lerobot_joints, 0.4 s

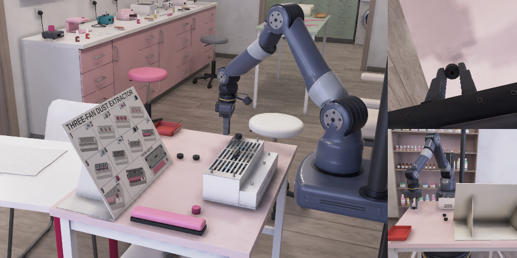R joints 27 48 81 0 51 -35, 500 -223 46, 0 0 -100, -15 99 0, 24. Torso joints 505. Base. Camera -3 1469 718, 33 -87 -35, -93 -36 2
{"j1.pos": 26.8, "j2.pos": 48.1, "j3.pos": 81.1, "j4.pos": -0.3, "j5.pos": 50.8, "j6.pos": -35.1, "grip.pos": 22, "t1.pos": 505.0, "forward.pos": 0.0, "left.pos": 0.0, "turn_left.pos": 0.0}

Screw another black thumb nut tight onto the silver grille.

{"j1.pos": 26.2, "j2.pos": 45.3, "j3.pos": 84.1, "j4.pos": -0.3, "j5.pos": 50.7, "j6.pos": -41.8, "grip.pos": 12, "t1.pos": 505.0, "forward.pos": 0.0, "left.pos": -0.1, "turn_left.pos": 0.0}
